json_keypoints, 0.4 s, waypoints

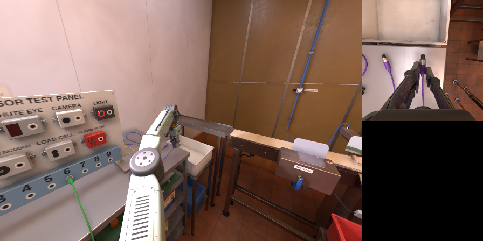R 896 -270 939, 9 -15 -98, -86 -51 0, 13. Base. Head -22 19. Camera 242 -35 1353, 87 -36 -33, -38 -92 0
{"arm": {"points": [885.7, -251.6, 1057.5, 910.5, -261.5, 939.3, 881.9, -278.6, 939.4]}, "base": [0.0, 0.0, 0.000], "head": [-0.391, 0.338]}

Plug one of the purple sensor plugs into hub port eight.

{"arm": {"points": [885.8, -251.4, 1069.0, 904.9, -264.4, 950.8, 887.2, -274.7, 950.9]}, "base": [-0.2, 0.2, 0.000]}
